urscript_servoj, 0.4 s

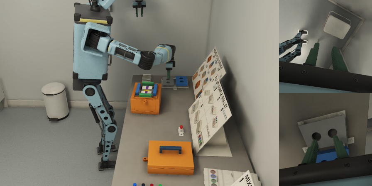R joints 78 32 -82 83 -107 84 66, 508 -183 67, 1 1 -100, 26 97 1, 38. L joints -18 120 32 97 116 -88 108, 413 443 356, 1 0 -100, 100 -6 1, 32. Torso joints 511. Base. Camera -41 -1970 1036, 15 84 -51, 98 -19 -2
servoj([1.3673, 0.5556, -1.4274, 1.4493, -1.8724, 1.4713, 1.1472]) # right
rq_move(167) # right
servoj([-0.3144, 2.0953, 0.5577, 1.6957, 2.0275, -1.5281, 1.8867]) # left
rq_move(182) # left
set_torso([0.511])
set_base([0.000, 0.000, 0.0000])

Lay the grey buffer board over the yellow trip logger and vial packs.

servoj([1.3337, 0.5428, -1.4716, 1.4081, -1.8910, 1.4025, 1.1355]) # right
rq_move(178) # right
